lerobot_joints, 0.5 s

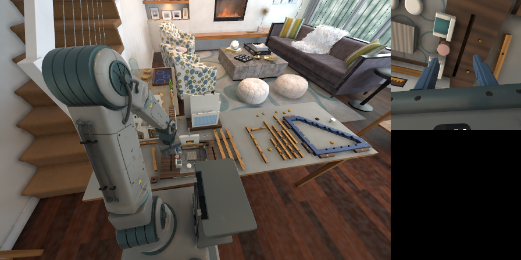R joints 87 19 -15 137 12 24 -42, -2 -331 104, 0 -1 -100, 94 33 0, 54. Torso joints 512. Base. Head -97 49. Camera -86 72 741, -8 -66 -75, -99 12 0
{"j1.pos": 87.4, "j2.pos": 19.0, "j3.pos": -14.7, "j4.pos": 137.3, "j5.pos": 12.4, "j6.pos": 24.3, "j7.pos": -42.2, "grip.pos": 49, "t1.pos": 512.4, "forward.pos": 0.0, "left.pos": 0.0, "turn_left.pos": 0.0, "pan.pos": -97.0, "tilt.pos": 48.7}

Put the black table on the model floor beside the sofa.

{"j1.pos": 69.9, "j2.pos": 16.0, "j3.pos": -7.7, "j4.pos": 137.6, "j5.pos": 5.1, "j6.pos": 26.2, "j7.pos": -38.6, "grip.pos": 51, "t1.pos": 512.4, "forward.pos": 0.0, "left.pos": 0.0, "turn_left.pos": 0.0, "pan.pos": -96.9, "tilt.pos": 48.7}
